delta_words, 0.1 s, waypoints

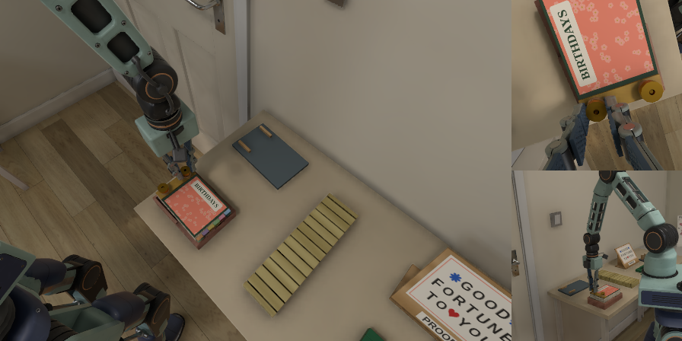R -161 579 354, -1 100 2, -77 0 -64, 23. Base. Camera 676, 1 86 52, 100 -2 0

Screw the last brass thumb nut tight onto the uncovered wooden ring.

R right 0 tipnear 1 cw 52 tipleft 1 close 9
